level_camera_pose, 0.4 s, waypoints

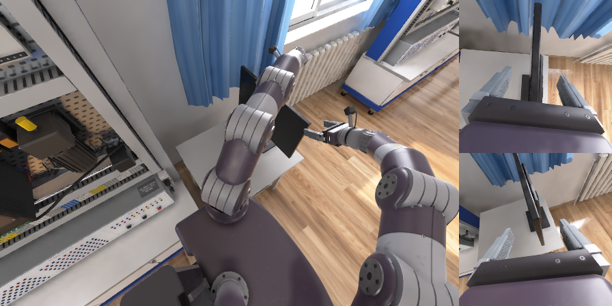R 364 597 472, -35 59 72, 90 0 43, 94. L 182 575 748, -28 81 52, 88 1 47, 94. Camera 1016, 0 86 51, 100 0 0
R591649368465559572590500543094 L545644437472581552588501547094

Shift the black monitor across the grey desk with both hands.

R587656376465559573590500544094 L542653442471581551588501548094
